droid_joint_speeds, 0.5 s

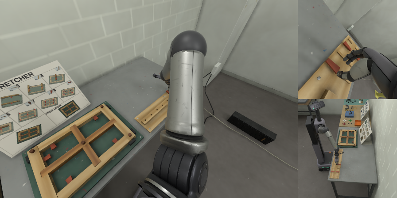R joints 152 43 -46 94 -79 -29 112, 283 -624 51, 0 0 -100, -21 -98 0, 31, tips 13 18 105, 20 61 105, 6 61 105, -9 33 55. Torso joints 776. Base. Head -56 48. Camera 94 -69 589, 37 -55 -75, -83 -56 0

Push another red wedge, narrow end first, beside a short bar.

[-0.01, 0.00, 0.01, 0.00, 0.00, 0.00, 0.01, 0.62, 0.000, 0.000, 0.000, 0.000, 0.000, 0.000, 0.000, 0.000, 0.000, 0.000, 0.000, 0.000, 0.000, 0.000, 0.000, 0.000, 0.00, 0.00]
